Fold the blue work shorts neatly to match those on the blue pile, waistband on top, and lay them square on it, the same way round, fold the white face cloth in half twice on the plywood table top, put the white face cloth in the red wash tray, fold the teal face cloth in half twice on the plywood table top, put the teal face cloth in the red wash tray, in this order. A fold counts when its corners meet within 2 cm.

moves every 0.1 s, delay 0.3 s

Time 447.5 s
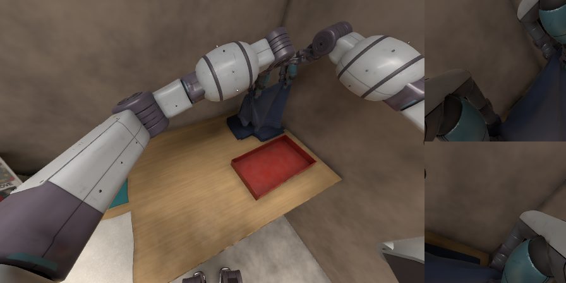C551 R593598427499600503477497597004t522533652i529556653m507558654e650566300 L554598405499600503513504401003t522465653i529443653m506442654e453571332

hold
hold
hold
R500500500
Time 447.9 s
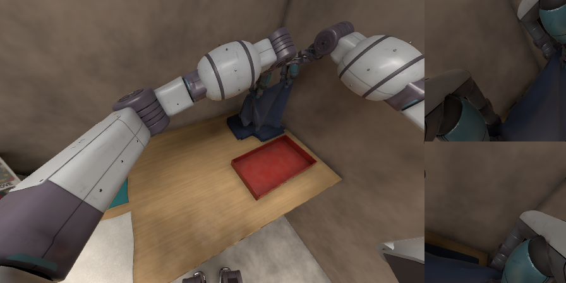C551 R594598427499600504476496597004t522533652i529556653m507558654e650566299 L556598406500600504513504401003t522465653i529443653m506442654e454570332

hold
R499500500
R499500500
hold
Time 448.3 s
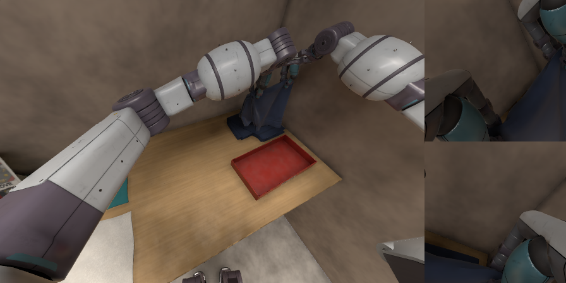C551 R594598427499600504476496597004t522533652i529556653m507558654e650566300 L556598406500600504513504401003t522465653i529443653m506442654e454570333

hold
hold
hold
hold
